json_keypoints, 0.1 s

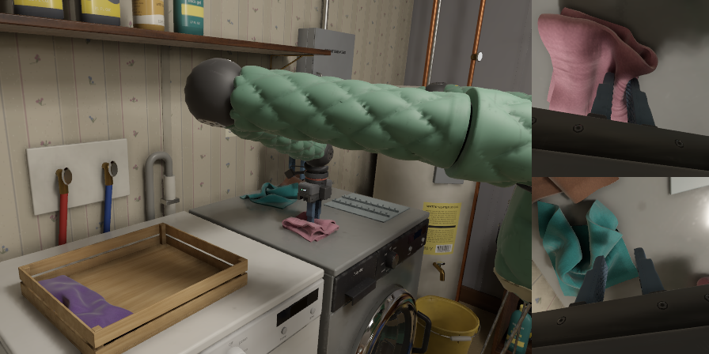R 850 -140 102, 0 0 -100, -100 -1 0, 35. L 663 17 24, -1 0 -100, 1 -100 0, 17. Base. Camera 35 944 449, 64 -72 -26, -74 -67 4
{"right": {"points": [849.8, -139.7, 221.8, 877.8, -139.5, 101.9, 822.9, -140.0, 101.7]}, "left": {"points": [664.0, 16.9, 144.5, 663.4, -1.8, 24.5, 663.1, 35.1, 24.5]}, "base": [0.0, 0.0, 0.000]}

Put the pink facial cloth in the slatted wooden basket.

{"right": {"points": [850.0, -139.6, 221.7, 877.9, -139.5, 101.8, 823.0, -139.9, 101.6]}, "left": {"points": [664.3, 17.3, 142.1, 663.6, 0.0, 22.2, 663.3, 34.2, 22.1]}}
